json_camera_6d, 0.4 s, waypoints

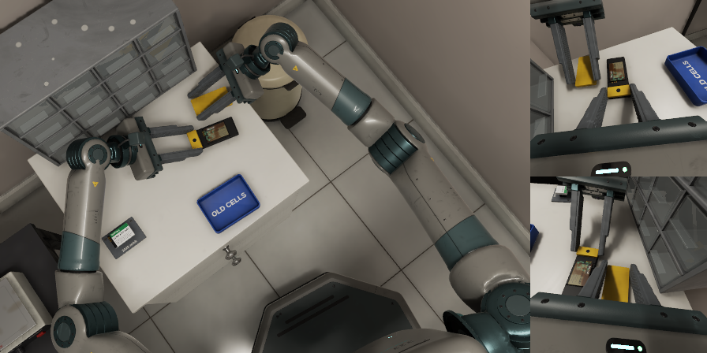R -155 -168 1307, -71 43 56, -39 -90 19, 47. L -171 -83 1297, 71 -16 69, 39 90 -20, 47. Base. Camera 1269, 0 -21 -98
{"right": {"position": [-0.155, -0.168, 1.307], "rotation": [-0.583, 0.084, -0.808, -0.392, -0.900, 0.190], "gripper": 0.047}, "left": {"position": [-0.171, -0.083, 1.297], "rotation": [0.589, -0.407, -0.698, 0.390, 0.900, -0.195], "gripper": 0.047}, "base": [0.000, 0.000, 0.000]}

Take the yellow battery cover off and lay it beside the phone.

{"right": {"position": [-0.155, -0.166, 1.315], "rotation": [-0.585, 0.084, -0.807, -0.390, -0.901, 0.189], "gripper": 0.039}, "left": {"position": [-0.171, -0.083, 1.297], "rotation": [0.588, -0.407, -0.699, 0.390, 0.900, -0.195], "gripper": 0.039}, "base": [0.000, 0.000, 0.000]}
